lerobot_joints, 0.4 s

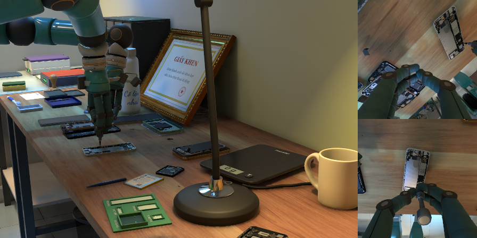R joints 126 51 -104 97 104 -67 153, 521 -86 71, 1 0 -100, 8 -100 0, 4, tips 0 -10 145, 12 9 146, -12 13 145. L joints 108 31 -73 51 -78 94 -95, 580 46 56, -28 -12 -95, -70 -65 29, 0, tips 0 6 145, 12 -4 146, -12 -3 146. Torso joints 382. Base. Camera 172 -1256 391, 43 87 -25, 90 -45 -2
{"right_j1.pos": 126.4, "right_j2.pos": 50.5, "right_j3.pos": -103.7, "right_j4.pos": 96.5, "right_j5.pos": 103.6, "right_j6.pos": -66.8, "right_j7.pos": 153.2, "right_grip.pos": 3, "right_thumb_x.pos": 0.0, "right_thumb_y.pos": -9.6, "right_thumb_z.pos": 145.0, "right_index_x.pos": 11.5, "right_index_y.pos": 9.2, "right_index_z.pos": 145.9, "right_middle_x.pos": -11.5, "right_middle_y.pos": 13.0, "right_middle_z.pos": 145.5, "left_j1.pos": 107.7, "left_j2.pos": 31.2, "left_j3.pos": -73.2, "left_j4.pos": 50.9, "left_j5.pos": -77.7, "left_j6.pos": 93.7, "left_j7.pos": -95.2, "left_grip.pos": 0, "left_thumb_x.pos": 0.0, "left_thumb_y.pos": 5.7, "left_thumb_z.pos": 145.1, "left_index_x.pos": 11.5, "left_index_y.pos": -3.9, "left_index_z.pos": 146.2, "left_middle_x.pos": -11.5, "left_middle_y.pos": -3.2, "left_middle_z.pos": 146.3, "t1.pos": 382.4, "forward.pos": 0.0, "left.pos": 0.0, "turn_left.pos": 0.0}

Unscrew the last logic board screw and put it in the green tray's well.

{"right_j1.pos": 115.3, "right_j2.pos": 51.4, "right_j3.pos": -87.6, "right_j4.pos": 96.3, "right_j5.pos": 95.4, "right_j6.pos": -77.9, "right_j7.pos": 154.7, "right_grip.pos": 0, "right_thumb_x.pos": 0.0, "right_thumb_y.pos": 5.3, "right_thumb_z.pos": 137.4, "right_index_x.pos": 11.5, "right_index_y.pos": 4.1, "right_index_z.pos": 143.9, "right_middle_x.pos": -11.5, "right_middle_y.pos": -5.9, "right_middle_z.pos": 136.6, "left_j1.pos": 107.8, "left_j2.pos": 31.3, "left_j3.pos": -73.1, "left_j4.pos": 51.0, "left_j5.pos": -77.8, "left_j6.pos": 93.9, "left_j7.pos": -95.0, "left_grip.pos": 0, "left_thumb_x.pos": 0.0, "left_thumb_y.pos": 3.9, "left_thumb_z.pos": 144.4, "left_index_x.pos": 11.5, "left_index_y.pos": -2.4, "left_index_z.pos": 145.4, "left_middle_x.pos": -11.5, "left_middle_y.pos": -1.6, "left_middle_z.pos": 145.9, "t1.pos": 381.0, "forward.pos": 0.2, "left.pos": 0.0, "turn_left.pos": 0.0}
